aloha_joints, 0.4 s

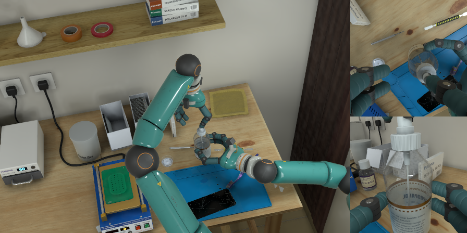R joints 122 22 -60 107 20 -56 149, 515 298 99, 49 85 -18, 87 -50 1, 46, tips 0 -31 145, 12 32 146, -12 32 146. L joints 16 140 51 72 -52 111 -79, 529 333 198, 1 -2 -100, -26 -96 2, 43, tips 0 30 146, 12 -30 147, -12 -30 147. Torso joints 118. Camera -478 150 1315, 67 16 -73, 16 -98 -7
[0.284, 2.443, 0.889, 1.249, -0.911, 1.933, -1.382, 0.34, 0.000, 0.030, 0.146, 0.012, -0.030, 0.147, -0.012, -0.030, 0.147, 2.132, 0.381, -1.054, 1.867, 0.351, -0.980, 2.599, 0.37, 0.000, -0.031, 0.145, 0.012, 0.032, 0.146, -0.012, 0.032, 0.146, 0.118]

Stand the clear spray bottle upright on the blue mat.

[0.287, 2.469, 0.882, 1.212, -0.923, 1.954, -1.406, 0.38, 0.000, 0.036, 0.147, 0.012, -0.031, 0.147, -0.012, -0.030, 0.147, 2.139, 0.382, -1.043, 1.869, 0.351, -0.981, 2.599, 0.25, 0.000, 0.001, 0.132, 0.012, 0.006, 0.138, -0.012, 0.006, 0.138, 0.119]
